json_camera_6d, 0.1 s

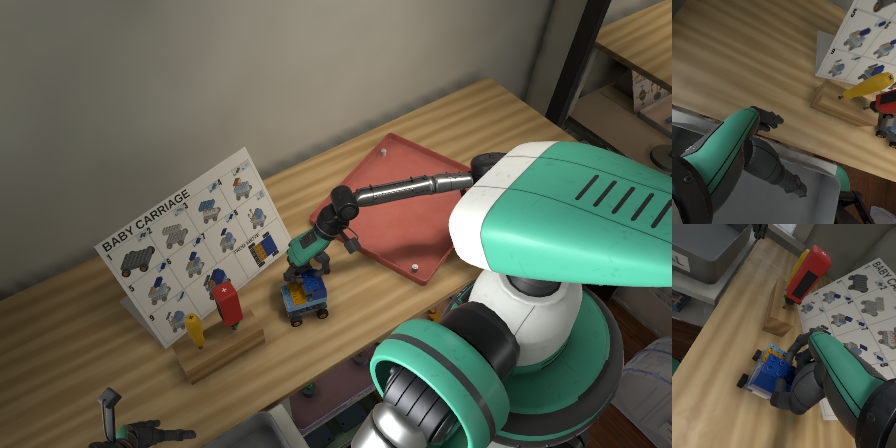R -63 130 1340, 7 70 71, -95 27 -18, 16, tips 18 25 107, 18 67 107, 6 45 63, -10 43 56, -22 42 51. L -309 387 1075, 67 11 74, 75 -11 -66, 96, tips 15 12 123, 21 -106 124, 4 -106 125, -13 -107 122, -28 -104 102. Base. Camera 1225, 0 -64 -77
{"right": {"position": [-0.063, 0.130, 1.340], "rotation": [0.319, 0.657, -0.683, -0.946, 0.270, -0.181], "gripper": 0.016, "thumb": [0.018, 0.025, 0.107], "index": [0.018, 0.067, 0.107], "middle": [0.006, 0.045, 0.063], "ring": [-0.010, 0.043, 0.056], "little": [-0.022, 0.042, 0.051]}, "left": {"position": [-0.309, 0.387, 1.075], "rotation": [-0.008, -0.988, 0.155, 0.745, -0.109, -0.658], "gripper": 0.096, "thumb": [0.015, 0.012, 0.123], "index": [0.021, -0.106, 0.124], "middle": [0.004, -0.106, 0.125], "ring": [-0.013, -0.107, 0.122], "little": [-0.028, -0.104, 0.102]}, "base": [0.000, 0.000, 0.000]}

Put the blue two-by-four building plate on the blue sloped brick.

{"right": {"position": [-0.063, 0.132, 1.342], "rotation": [0.318, 0.657, -0.683, -0.946, 0.270, -0.181], "gripper": 0.000, "thumb": [0.018, 0.034, 0.103], "index": [0.019, 0.057, 0.104], "middle": [0.006, 0.045, 0.063], "ring": [-0.010, 0.043, 0.056], "little": [-0.021, 0.042, 0.051]}, "left": {"position": [-0.309, 0.387, 1.075], "rotation": [-0.008, -0.988, 0.155, 0.745, -0.109, -0.658], "gripper": 0.096, "thumb": [0.015, 0.012, 0.123], "index": [0.021, -0.106, 0.124], "middle": [0.004, -0.106, 0.125], "ring": [-0.013, -0.107, 0.122], "little": [-0.028, -0.104, 0.102]}, "base": [0.000, 0.000, 0.000]}
